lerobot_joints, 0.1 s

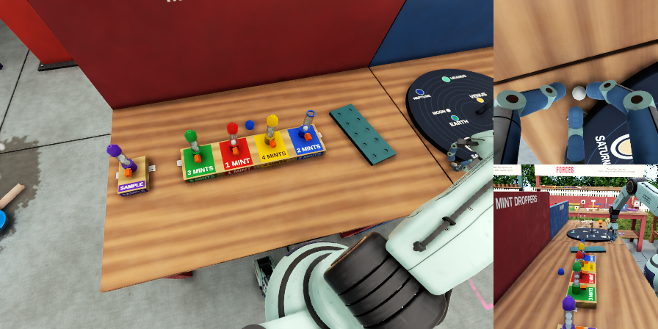R joints 69 55 71 8 52 -27, 202 -588 31, -1 0 -100, 69 -72 -1, 27, tips 0 -21 147, 19 11 147, -18 10 147. Torso joints 292. Base. Head -14 62. Camera 34 194 685, 45 -11 -88, -24 -97 0
{"j1.pos": 69.1, "j2.pos": 55.2, "j3.pos": 71.0, "j4.pos": 7.6, "j5.pos": 52.0, "j6.pos": -27.5, "grip.pos": 19, "thumb_x.pos": 0.0, "thumb_y.pos": -21.4, "thumb_z.pos": 146.6, "index_x.pos": 18.8, "index_y.pos": 11.0, "index_z.pos": 146.6, "middle_x.pos": -18.1, "middle_y.pos": 10.4, "middle_z.pos": 146.9, "t1.pos": 291.8, "forward.pos": 0.0, "left.pos": 0.0, "turn_left.pos": 0.0, "pan.pos": -14.0, "tilt.pos": 62.1}

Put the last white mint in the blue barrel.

{"j1.pos": 69.0, "j2.pos": 55.8, "j3.pos": 69.7, "j4.pos": 7.5, "j5.pos": 52.6, "j6.pos": -32.0, "grip.pos": 19, "thumb_x.pos": 0.0, "thumb_y.pos": -21.6, "thumb_z.pos": 146.6, "index_x.pos": 19.1, "index_y.pos": 11.1, "index_z.pos": 146.6, "middle_x.pos": -17.8, "middle_y.pos": 10.4, "middle_z.pos": 146.9, "t1.pos": 291.8, "forward.pos": 0.0, "left.pos": 0.2, "turn_left.pos": 0.0, "pan.pos": -13.9, "tilt.pos": 62.1}
